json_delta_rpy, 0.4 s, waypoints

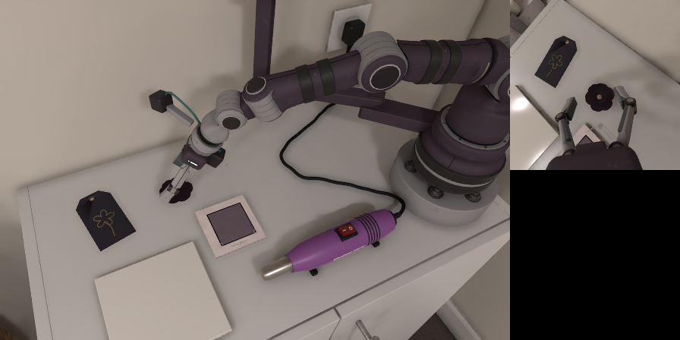R 176 -429 42, 9 -51 -85, -98 -17 0, 64. Camera 533 -187 555, -62 -18 -76, -32 95 4

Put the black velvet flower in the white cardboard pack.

{"arm": {"position": {"x": -3.3, "y": -2.7, "z": -25.9}, "rotation": {"roll": -0.2, "pitch": -0.2, "yaw": -0.1}}}
